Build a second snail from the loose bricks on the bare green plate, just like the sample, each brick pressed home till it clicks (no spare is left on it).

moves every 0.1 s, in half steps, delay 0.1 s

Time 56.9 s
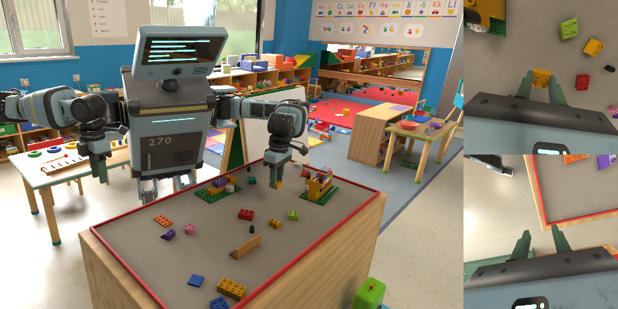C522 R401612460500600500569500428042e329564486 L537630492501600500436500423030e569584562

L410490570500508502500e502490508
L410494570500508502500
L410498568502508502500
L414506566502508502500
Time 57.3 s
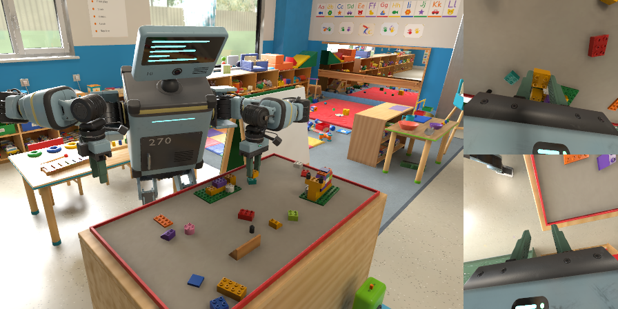C522 R401612460500600500569500428042e329564486 L519627507501600499431500427030e570582564

L422514561502508502500
L443522544500506502500e489500481
L467526524500504500500
L487518511
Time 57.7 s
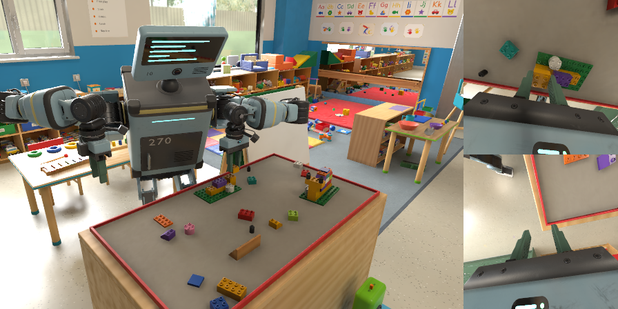C522 R401612460500600500569500428042e329564486 L503630520500600500428500431030e568583560

hold
hold
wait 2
L500504498
L500510498
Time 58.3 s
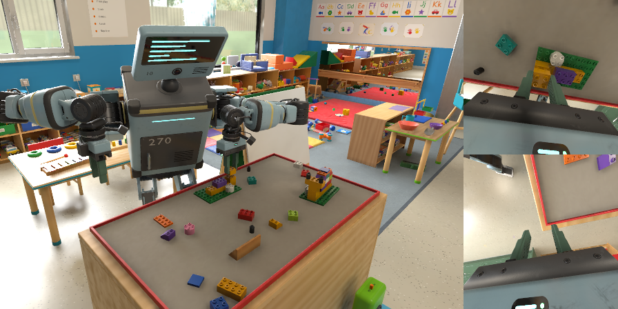C522 R401612460500600500569500428042e329564486 L501632521500600500427500432030e568583560

L500510500
L500506500
L500506500
L500508500
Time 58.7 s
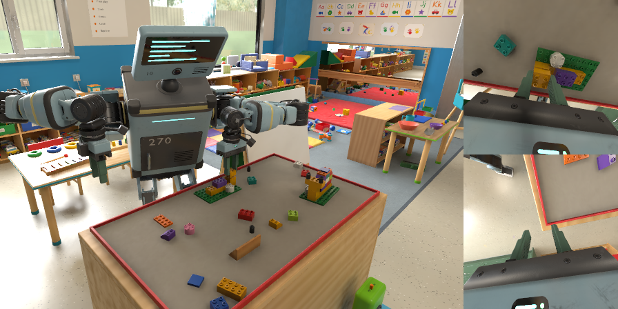C522 R401612460500600500569500428042e329564486 L501634521500600500427500432030e568584559

L500512500
L500516500
L502522500
L500524502
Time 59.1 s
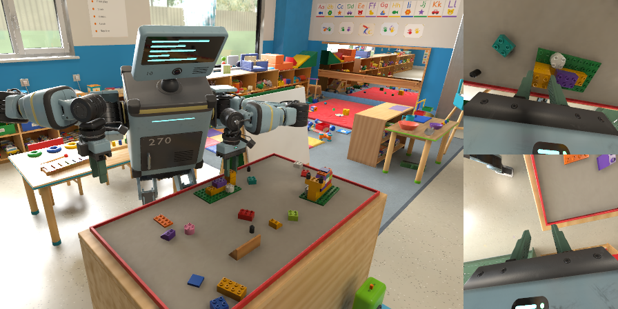C522 R401612460500600500569500428042e329564486 L501635521500600500427500432030e568585559

L502526502
hold
hold
L500514500
L500504500500500500512
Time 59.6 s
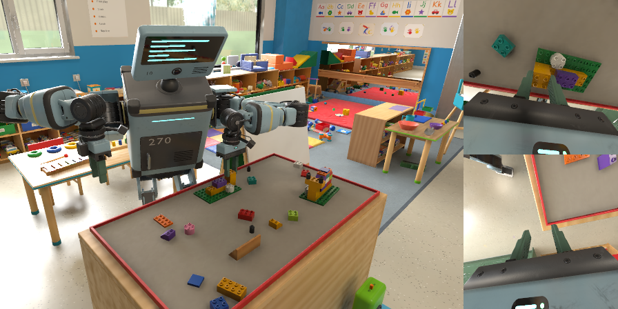C522 R401612460500600500569500428042e329564486 L501636521500600499427500432030e568585560

L500502500
L502500500
L500498500
L500494498500498500512
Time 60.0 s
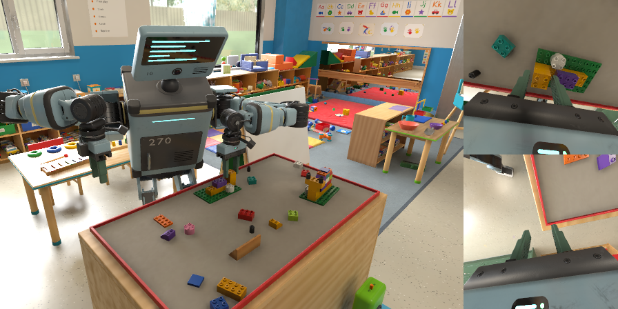C522 R401612460500600500569500428042e329564486 L501636521500600499427500432042e568586560

L504472494500486500500
L507450486500472500500
L513456477500454500500
L516476471500438500500e498480498
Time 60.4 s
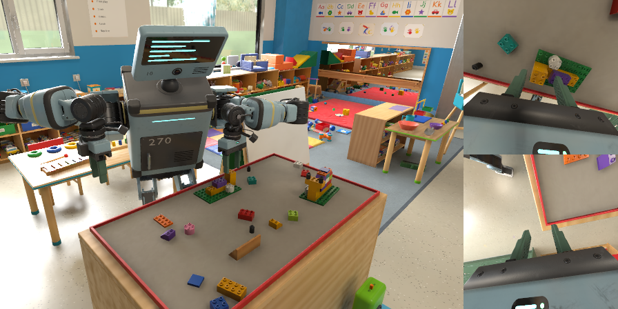C522 R401612460500600500569500428042e329564486 L502629519501600499438500422054e568583559

L518488467500430502500e498482500
L518490467500430502500
L520492467500430500500
L520496467500430500500
